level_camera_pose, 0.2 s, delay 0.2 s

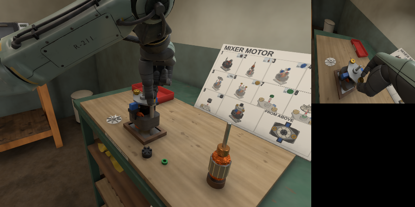R -5 192 447, 0 100 0, 23 0 97, 11, tips 20 35 149, 21 77 150, 9 54 76, -13 51 67. Camera 350, 1 43 90, 100 -2 0
R499548362500600500523500597011t500500500i500500500m500500500r500500500

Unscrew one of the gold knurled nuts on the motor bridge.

R498548361500600500577500564013t500498500i500501500m499498509r500497508
